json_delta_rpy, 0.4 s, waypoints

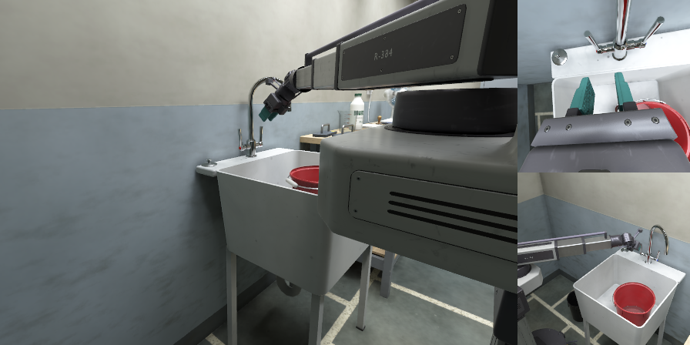R 714 -407 502, 71 5 -70, 5 -100 -2, 35. Base. Camera 4 448 560, 64 -72 -26, -75 -66 -1

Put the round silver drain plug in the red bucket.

{"arm": {"position": {"x": 49.9, "y": 137.9, "z": -16.7}, "rotation": {"roll": -1.2, "pitch": 8.0, "yaw": -7.3}, "grip": 0.34}}
